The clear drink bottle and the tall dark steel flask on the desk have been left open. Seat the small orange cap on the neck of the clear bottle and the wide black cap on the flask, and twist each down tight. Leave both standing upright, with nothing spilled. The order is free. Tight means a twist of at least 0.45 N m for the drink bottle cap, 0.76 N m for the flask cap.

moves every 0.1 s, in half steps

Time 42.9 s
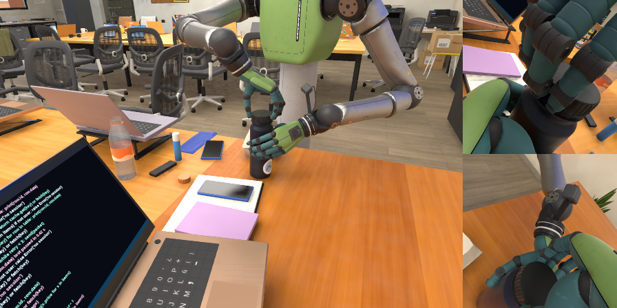C527 R524573455500600500600500501053t516514624i521582625m504583625r487575621l473577609e467521527 L520594457420542543548500588054t515490624i521421625m504419626r488412622l472416609e647574494

R500502500500516500500t501532492 Lt501480498i500508499m500505499r500502500l500501500
R500502500500540500500 Lt502470494i499515498m500509498r500504500
R500502502498562500500 Lt502469493i499516497m500510498r500504500l500503500
R500502500498578502500e453482541 Lt502470493i499518497m500512498r500504500
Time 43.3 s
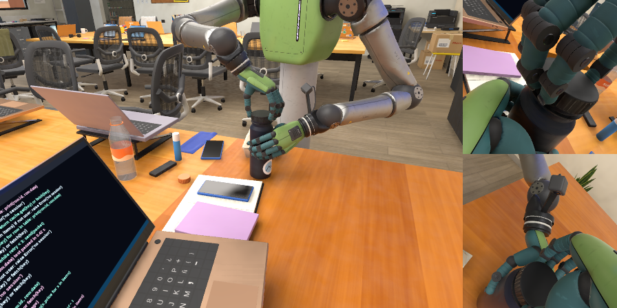C527 R524573455500600500597500474053t514514624i521582625m504583625r487575621l473577609e462522532 L520594457420542543548500588049t515484624i521422625m504419625r488414622l472416609e647574494

R500502500500584502500e459468535 Lr500504500l500504501
R500504502500584500500e472488530 Lr500504500l501505501
R500504502500582500500e486530527 Lr500504500l501504501
R502504500500586500500e507570521
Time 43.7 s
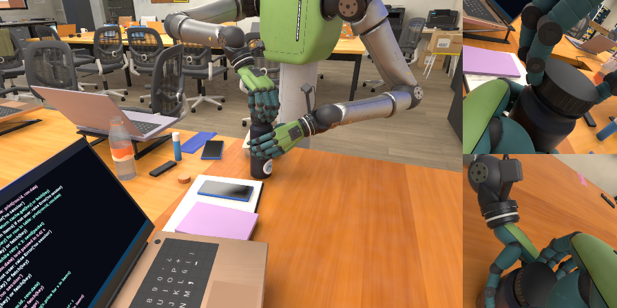C527 R524573455500600500564500423053t514514624i521582625m504583625r487575621l473577609e456521538 L520594457421543543548500588048t516485624i521423625m504420625r488415622l472417609e647574494

R500504500500594502500e522574508 Li500516497l501502500
R500504500500600502500
R500504498500606502500
R500504498500610502500
